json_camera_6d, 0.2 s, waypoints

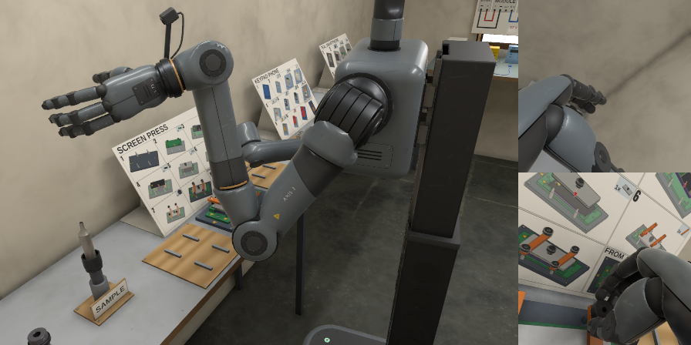R -106 26 1369, 3 87 49, -58 -38 72, 22, tips 17 27 124, 25 66 124, 6 65 125, -14 43 57. L -295 -129 664, -93 2 36, 28 -61 75, 96, tips 17 13 122, 29 -106 123, 6 -107 125, -18 -107 121. Base. Camera 1545, -3 -88 -48
{"right": {"position": [-0.106, 0.026, 1.369], "rotation": [-0.812, 0.306, -0.497, -0.583, -0.380, 0.718], "gripper": 0.022, "thumb": [0.017, 0.027, 0.124], "index": [0.025, 0.066, 0.124], "middle": [0.006, 0.065, 0.125], "ring": [-0.014, 0.043, 0.057]}, "left": {"position": [-0.295, -0.129, 0.664], "rotation": [-0.236, -0.796, -0.558, 0.277, -0.605, 0.746], "gripper": 0.096, "thumb": [0.017, 0.013, 0.122], "index": [0.029, -0.106, 0.123], "middle": [0.006, -0.107, 0.125], "ring": [-0.018, -0.107, 0.121]}, "base": [0.000, 0.000, 0.000]}

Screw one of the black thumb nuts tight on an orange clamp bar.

{"right": {"position": [-0.105, 0.026, 1.369], "rotation": [-0.451, 0.442, -0.775, -0.892, -0.191, 0.410], "gripper": 0.026, "thumb": [0.017, 0.025, 0.124], "index": [0.025, 0.068, 0.124], "middle": [0.006, 0.067, 0.125], "ring": [-0.013, 0.042, 0.057]}, "left": {"position": [-0.295, -0.129, 0.665], "rotation": [-0.236, -0.796, -0.557, 0.277, -0.604, 0.747], "gripper": 0.096, "thumb": [0.017, 0.013, 0.122], "index": [0.029, -0.106, 0.124], "middle": [0.006, -0.107, 0.125], "ring": [-0.018, -0.107, 0.121]}, "base": [0.000, 0.000, 0.000]}
